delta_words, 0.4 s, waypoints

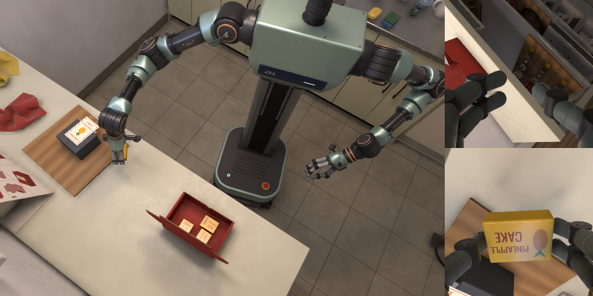R -310 1120 509, -11 99 -1, 9 0 -100, 58, tips 0 -37 146, 12 37 147, -12 37 147. L 448 1140 445, -73 64 -26, 69 70 -19, 25, tips 0 22 145, 12 -20 147, -12 -20 147. Base. Camera 1244, 7 90 43, 100 -8 0

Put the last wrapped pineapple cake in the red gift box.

R right 67 near 7 ccw 30 close 15t500509499i500492499m500492499 L right 0 close 1t500500500i500500500m500500500 B500500500
